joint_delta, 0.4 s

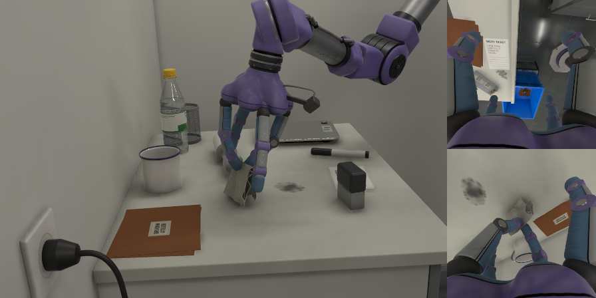R joints 35 18 77 51 -125 77, 699 -454 82, 19 -17 -97, 74 -62 26, 0, tips 0 -9 180, 115 0 177, 0 11 180, -116 0 177. L joints 55 0 61 112 158 -158, 737 258 187, 0 0 -100, 0 -100 0, 195, tips 0 110 179, 110 0 179, 0 -110 179, -110 0 179. Camera 1394 99 408, -72 -62 -32, -64 77 -6

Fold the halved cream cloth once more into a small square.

R485497521482511499499t500513492i501500500m500482489r500500500 L500500501499501499500
